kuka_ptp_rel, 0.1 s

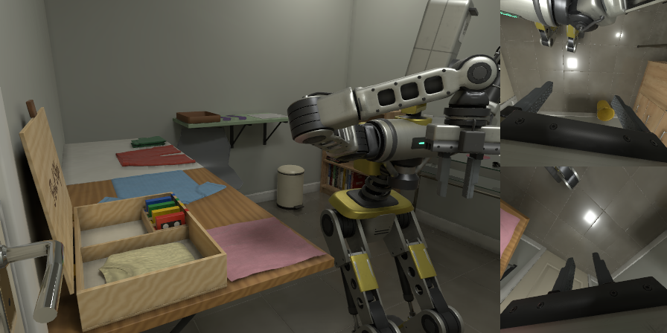R joints 117 51 -88 106 -71 107 -95, 402 -226 219, 7 -4 -100, 47 88 0, 33. L joints 13 142 34 98 -24 115 -145, 224 258 408, 0 0 -100, 0 100 0, 110. Torso joints 268. Base. Camera 835 -760 423, -92 29 -27, 30 96 1

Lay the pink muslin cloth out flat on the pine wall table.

R: PTP_REL {A1 0.05, A2 -0.08, A3 0.02, A4 0.03, A5 0.04, A6 0.03, A7 0.12}
L: PTP_REL {A1 0.05, A2 -0.11, A3 -0.04, A4 0.03, A5 -0.05, A6 0.02, A7 -0.02}
SET_base({forward 2.3, left 0.2, turn_left -3.46})
